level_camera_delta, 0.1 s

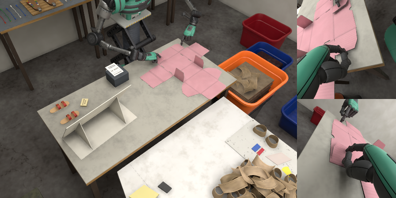R 51 1344 1510, 31 94 15, 83 -34 43, 0, tips 33 78 95, 28 109 122, 5 40 64, -10 37 59, -22 38 54. L 311 1326 1750, 3 100 6, 53 -7 84, 0, tips 33 -78 95, 27 -104 124, 5 -40 64, -10 -38 58, -22 -38 54. Base. Camera 1341, 1 76 65, 100 -1 0

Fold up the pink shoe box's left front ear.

R499510501498500504500t500500500i500490503m500500500r500500500l500500500 L497502497501500500500t500500500i502495498m500500500r500500500l500500500 B500500500
